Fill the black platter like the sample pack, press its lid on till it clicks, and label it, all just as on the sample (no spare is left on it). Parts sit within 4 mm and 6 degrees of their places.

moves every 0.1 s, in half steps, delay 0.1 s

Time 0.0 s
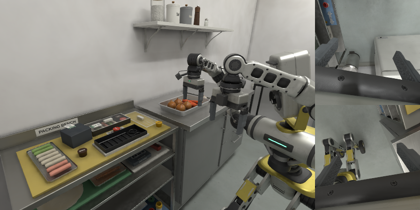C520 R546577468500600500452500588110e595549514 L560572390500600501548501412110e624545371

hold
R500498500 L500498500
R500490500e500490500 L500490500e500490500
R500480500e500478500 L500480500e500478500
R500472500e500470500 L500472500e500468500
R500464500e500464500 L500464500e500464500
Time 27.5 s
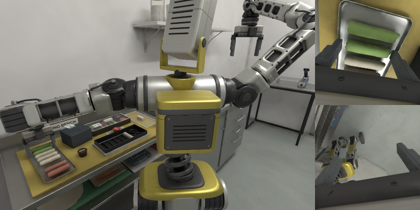C520 R605517467500600500600500505110e625489403 L358630433500600500566500575095e394556373

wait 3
L500500500500500500497
hold
hold
L500500500500500500497
hold
L501500501500500500497
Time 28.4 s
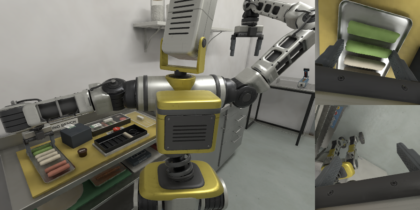C520 R605517467500600500600500505110e625489403 L358630433500600500566500575089e394556373

hold
L500500500500500500497
hold
L500500500500500500497
hold
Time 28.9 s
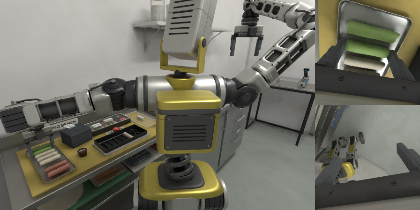C520 R605517467500600500600500505110e625489403 L358630433500600500566500575083e394556373

hold
L500500500500500500497
hold
L500502500
L500506500500500500497
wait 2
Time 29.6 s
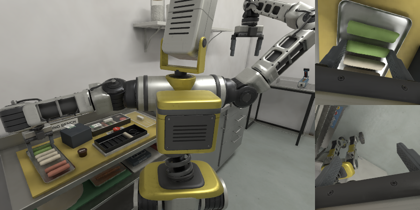C520 R605517467500600500600500505110e625489403 L358630433500600500566500575079e394556374

L500506500499500499497
hold
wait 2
L499504499500500500497
hold
L500494500
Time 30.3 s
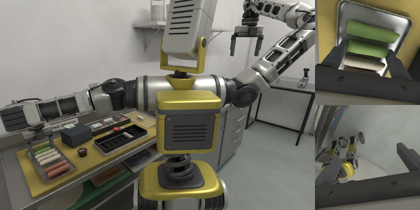C520 R605518467500600500600500505110e625489403 L358630433500600500566500575075e394556374

L500478500
L504456501500502500500
L514436505500508500497e506504484
L535426512500518500500e507506483
L562428520500530500500e506500484
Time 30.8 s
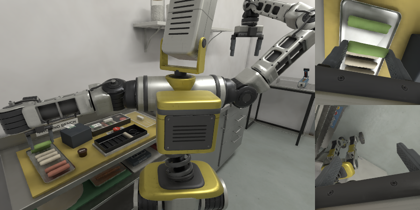C520 R605517467500600500600500505110e625489403 L360619434500600500570500572074e394556372

L584440529500540500500e502496491
L597458532500548500500e500500500
L603476535500552500500e496496510
L606488537499552499497e491490519
L609498537499552499500e488488529
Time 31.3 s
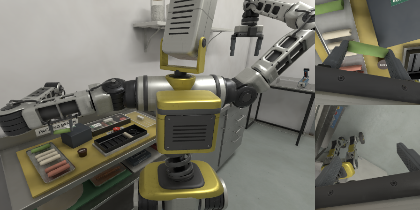C520 R605517467500600500600500505110e625489403 L385606442499600500593501536073e395555370

L609506537500552500500e485484538
L607512536500554500500e483478549
L607516536500554497500e484476563
L607518536500552497500
L606520535501552499500
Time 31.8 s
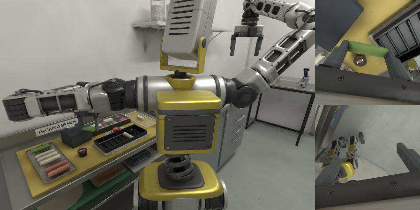C520 R605517467500600500600500505110e625489403 L415609452499600500599501486072e391550383

L606526535501552499500
L604530536499550499500
L597530535499548499500
L588530533501544499500e527476612
L572528527501534499500
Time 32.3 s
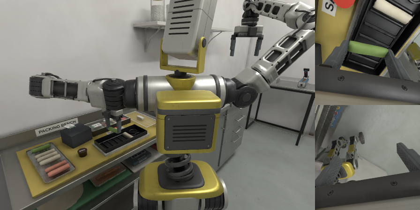C520 R605518467500600500600500505110e625489403 L443616461499600499581500441072e391541412

L551524518501524499500
L529518510501514499500
L512508505
hold
hold
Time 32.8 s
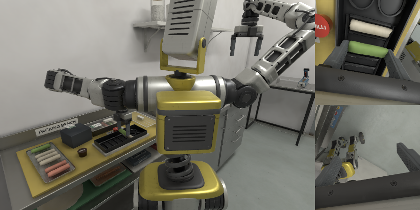C520 R605517467500600500600500505110e625489403 L453621464500600500571500429072e397539428

hold
hold
L499512501500502500500
L497524500
L499530499
L500530500
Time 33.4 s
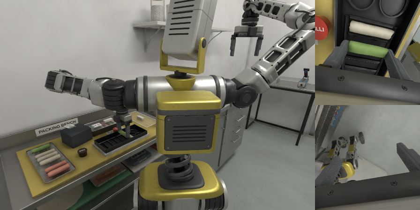C520 R605517467500600500600500505110e625489403 L453624464500600500570500429072e397540429

L500526500
L500520500
L500510500
hold
L500502500
L500502500500500500500
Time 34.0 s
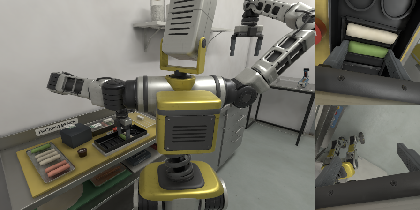C520 R605517467500600500600500505110e625489403 L453629464500600500570500429072e398543430

L500502500500500500518
hold
hold
hold
L501498499
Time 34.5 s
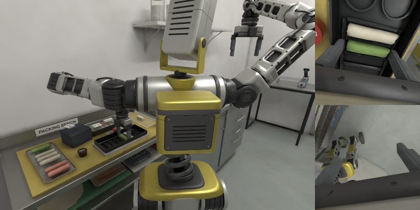C520 R605517467500600500600500505110e625489403 L453629464500600500570500429089e398543430

L501478499
L497452497500498500500
L485430490500492500500
L468422479500480500500
L438444458500462500500
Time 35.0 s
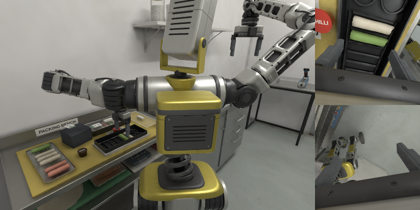C520 R605517467500600500600500505110e625489403 L450617463500600500573500432090e395540425

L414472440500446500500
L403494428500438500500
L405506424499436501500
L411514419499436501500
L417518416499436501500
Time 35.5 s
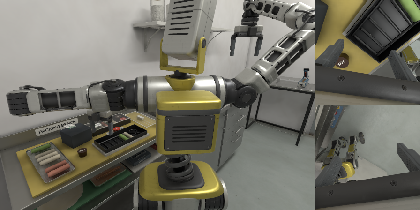C520 R605517467500600500600500505110e625489403 L427613445500600500598500479090e390548387

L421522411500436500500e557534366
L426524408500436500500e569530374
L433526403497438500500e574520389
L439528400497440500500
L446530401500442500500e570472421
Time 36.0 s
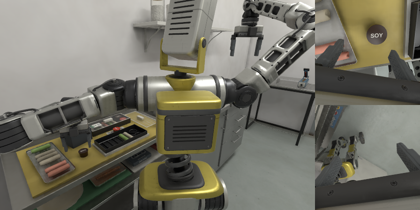C520 R605517467500600500600500505110e625489403 L406619420501600500592499539090e406557351

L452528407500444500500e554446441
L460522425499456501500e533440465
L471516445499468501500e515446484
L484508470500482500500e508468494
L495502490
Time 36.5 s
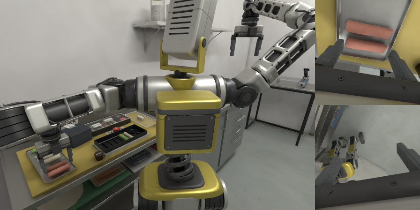C520 R605517467500600500600500505110e625489403 L395625399500600500568500573090e419545337

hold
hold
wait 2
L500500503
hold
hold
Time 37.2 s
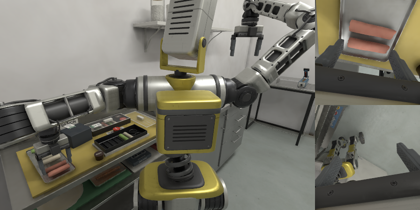C520 R605517467500600500600500505110e625489403 L395625399500600500567500574090e419544336

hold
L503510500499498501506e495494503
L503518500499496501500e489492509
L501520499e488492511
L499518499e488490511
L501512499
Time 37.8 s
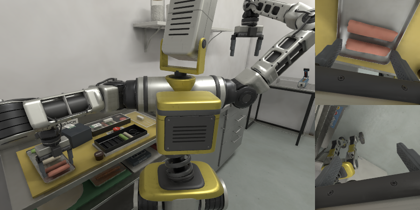C520 R605517467500600500600500505110e625489403 L396628399500600500566500575096e417542338

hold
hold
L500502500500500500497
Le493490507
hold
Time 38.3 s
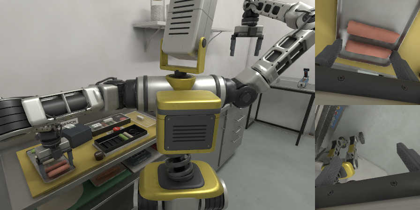C520 R605518467500600500600500505110e625489403 L396629399500600500566500575092e417541338

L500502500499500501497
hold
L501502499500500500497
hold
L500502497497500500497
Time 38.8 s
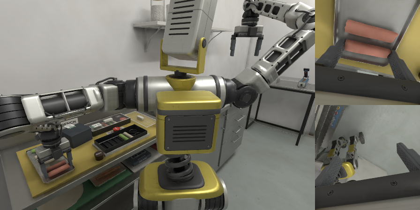C520 R605517467500600500600500505110e625489403 L396629399500600501566500575086e416540339

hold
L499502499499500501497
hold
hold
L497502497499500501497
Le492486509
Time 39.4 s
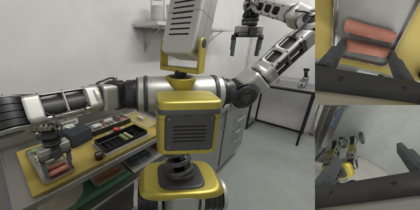C520 R605518467500600500600500505110e625489403 L396629399500600500566500575082e416540339

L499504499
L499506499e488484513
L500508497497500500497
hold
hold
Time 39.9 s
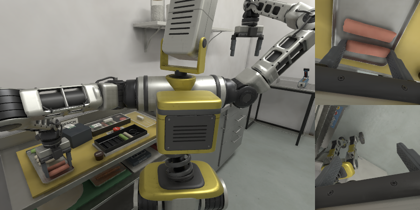C520 R605518467500600500600500505110e625489403 L396629399500600500566500575079e414536341

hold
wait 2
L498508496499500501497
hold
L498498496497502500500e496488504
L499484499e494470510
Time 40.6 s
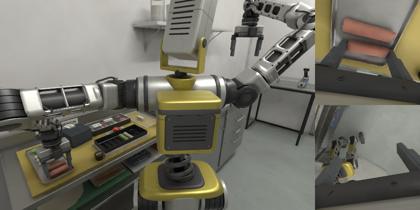C520 R605518467500600500600500505110e625489403 L396629399500600501566499575077e414536341

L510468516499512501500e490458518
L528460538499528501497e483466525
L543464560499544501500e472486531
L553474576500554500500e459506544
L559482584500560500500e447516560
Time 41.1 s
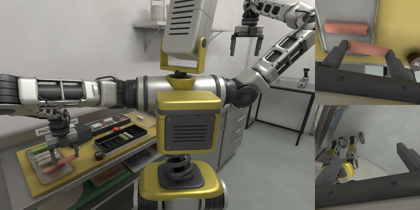C520 R605517467500600500600500505110e625489403 L403621409499600500583501556075e410529346

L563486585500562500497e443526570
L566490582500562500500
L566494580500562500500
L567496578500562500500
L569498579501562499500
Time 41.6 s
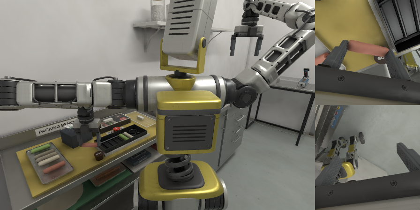C520 R605517467500600500600500505110e625489403 L421618432499600500600501499073e395536368

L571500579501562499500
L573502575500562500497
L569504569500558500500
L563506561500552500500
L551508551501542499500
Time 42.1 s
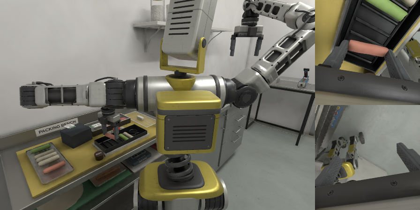C520 R605517467500600500600500505110e625489403 L440619452499600500583501444072e390547401

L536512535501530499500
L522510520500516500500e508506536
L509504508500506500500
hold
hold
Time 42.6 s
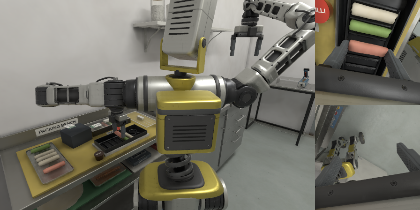C520 R605517467500600500600500505110e625489403 L448621459500600500570501429072e392551415

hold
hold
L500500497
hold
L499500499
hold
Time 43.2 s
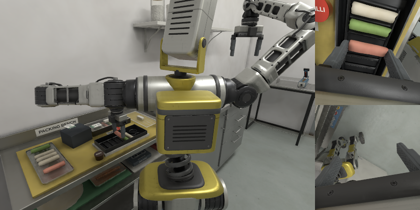C520 R605517467500600500600500505110e625489403 L447621459500600500570500429072e392551415

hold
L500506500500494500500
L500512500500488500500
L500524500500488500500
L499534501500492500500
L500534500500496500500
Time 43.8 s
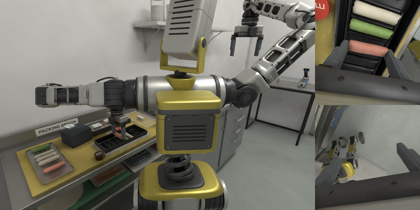C520 R605517467500600500600500505110e625489403 L447624459500600500575500434072e392552415

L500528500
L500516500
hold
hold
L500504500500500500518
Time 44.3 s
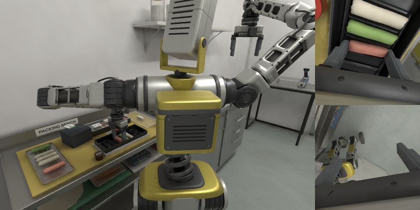C520 R605517467500600500600500505110e625489403 L447629459500600500576500435072e393554416

hold
hold
hold
L501500499
L501480499
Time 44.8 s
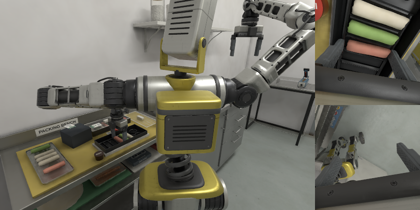C520 R605517467500600500600500505110e625489403 L447629459500600500576500435089e393554416

L499454499500498500500
L491432492500494500500
L475426483500486500500
L444450467500466500500
L415484449500448500500
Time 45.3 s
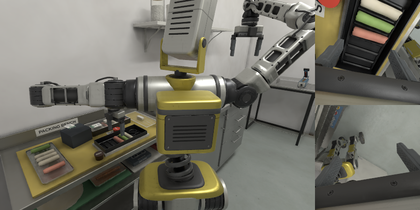C520 R605517467500600500600500505110e625489403 L443615456500600500582500442090e391550410

L401502439500442500500
L401508437500440500500
L401512439499440501500e519468388
L401514439499440501500e527478403
L401514439500440500500e531480420
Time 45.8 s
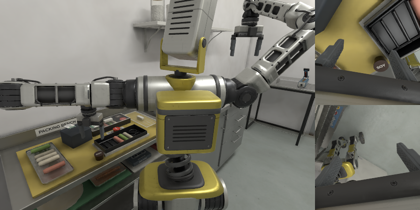C520 R605517467500600500600500505110e625489403 L416616440500600500600500495090e392539378

L401516439500442500500e530480436
L403518441500442500500e528484444
L403520441500442500500e523492459
L407520445499444501500e515496474
L417522448499450501500e512498481
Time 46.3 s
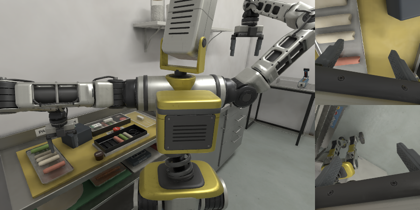C520 R605517467500600500600500505110e625489403 L389621423500600500586500550090e399535360

L435522459500462500500e506500490
L453518472500472500500e500502500
L475510486e499504501
L493504496499496501500
hold
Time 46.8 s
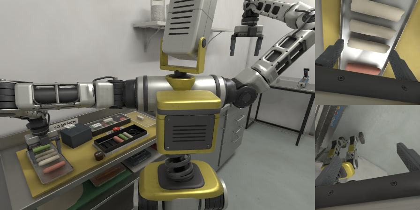C520 R605517467500600500600500505110e625489403 L375625415500600500570500572090e401535357

hold
hold
hold
L501500501
hold
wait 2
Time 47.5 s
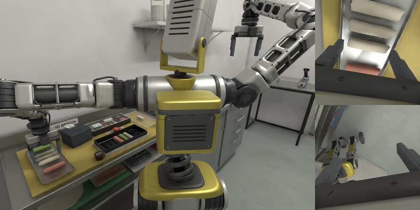C520 R605517467500600500600500505110e625489403 L375625415500600500569500572090e401535357

L500508500500498500506
L500516500
L500518500
L500516500
L500510500
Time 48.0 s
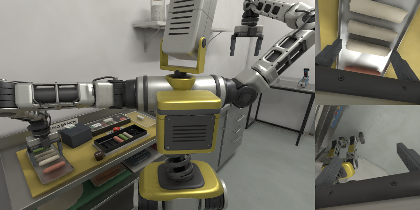C520 R605517467500600500600500505110e625489403 L376628415500600500569500573096e400536359

hold
hold
L500500500501500501497
hold
hold
L500500500500498497497
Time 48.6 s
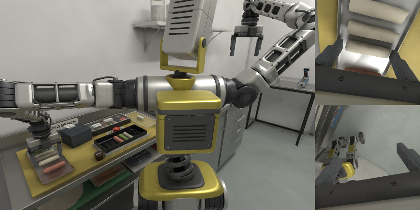C520 R605517467500600500600500505110e625489403 L376629415499600500569500573093e400536359

hold
L500500500500500500497
hold
L500500500500500500497
hold
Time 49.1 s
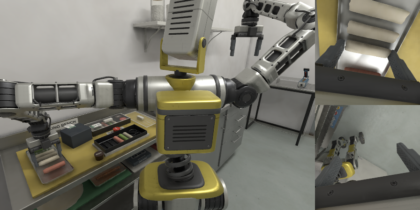C520 R605517467500600500600500505110e625489403 L376629415500600500568500573087e400536359

L500500500500500500497
hold
hold
L500500500500500500497
hold
hold
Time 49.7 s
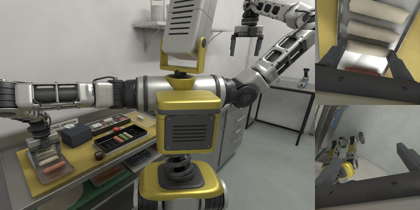C520 R605517467500600500600500505110e625489403 L376629415500600500568500573080e400536359

L500504500500500500497
L500508500
L500510500
L500508500
hold
hold
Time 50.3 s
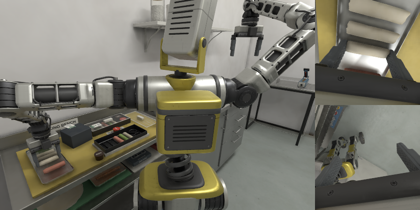C520 R605518467500600500600500505110e625489403 L376630415500600500568500573078e399536359

L500504500500500500497
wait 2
L500500500
L501488501500502500497
L507472504500506500500
L526462515500518500500
L549462530500534500500e505496491
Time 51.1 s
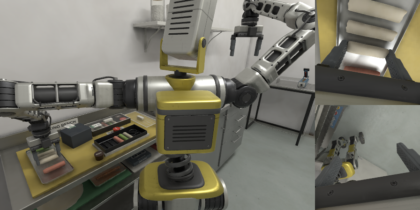C520 R605517467500600500600500505110e625489403 L376627415500600500570500572075e400535358

L569468540500548500497e500500500
L582476549500558500500e491502513
L588484551500562500500
L587490553500562500500
L587494550500560500500
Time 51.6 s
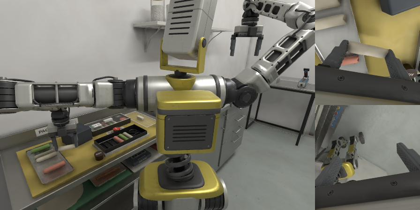C520 R605517467500600500600500505110e625489403 L396619427500600500595500532073e399535361

L587496550500560500500
L588496551500560500497
L588498551499560499500
L588502551499562499500
L585504551501560499500
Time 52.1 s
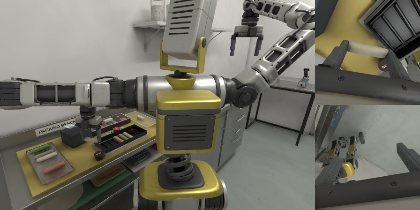C520 R605517467500600500600500505110e625489403 L420618441500600500597500474072e391539379

L577504546501554499500
L565506539500546500500
L550510528500534500500
L534512519501522499500
L516508509501512499500
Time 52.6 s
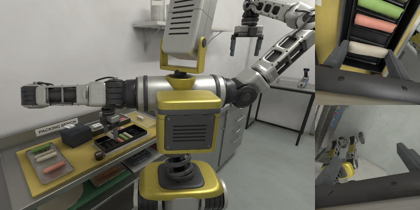C520 R605517467500600500600500505110e625489403 L440620452500600500574500432072e390548403

hold
hold
hold
hold
L500510500499498501500
L500524500
